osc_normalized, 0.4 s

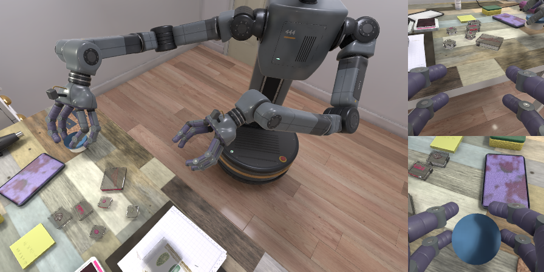R 667 -728 79, 66 -12 -74, -18 -98 0, 38, tips 22 -31 174, 22 26 173, -22 41 175, -22 -42 175. L 636 -361 63, 55 -73 -41, -80 -60 0, 78, tips 22 49 176, 22 -49 176, -22 -49 176, -22 49 176. Camera 1015 -267 609, -64 -7 -77, -15 99 4

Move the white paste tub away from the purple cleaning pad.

[0.084, 0.421, 0.049, -0.004, 0.001, 0.387, 0.52, 0.000, 0.007, 0.000, 0.000, 0.000, 0.000, 0.000, -0.006, 0.000, 0.000, 0.012, 0.000, 0.000, 0.000, 0.000, 0.000, 0.000, 0.000, -0.04, 0.000, 0.000, 0.000, 0.000, 0.000, 0.000, 0.000, 0.000, 0.000, 0.000, 0.000, 0.000]
